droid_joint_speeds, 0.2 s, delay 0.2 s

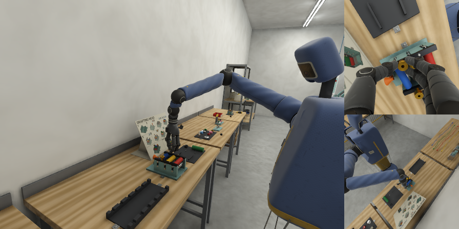R joints 114 15 -115 98 -68 20 13, 765 27 982, 0 0 -100, -93 37 0, 15, tips 0 -19 175, 15 17 177, -15 19 177. Torso joints 656. Base. Camera 124 909 1455, 58 -79 -21, -80 -60 5

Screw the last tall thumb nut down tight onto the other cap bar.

[-0.12, 0.01, 0.17, -0.04, -0.20, -0.08, 1.77, 1.00, 0.000, 0.000, 0.000, 0.000, 0.000, 0.000, 0.000, 0.000, 0.000, 0.001, 0.000, 0.000, 0.00]
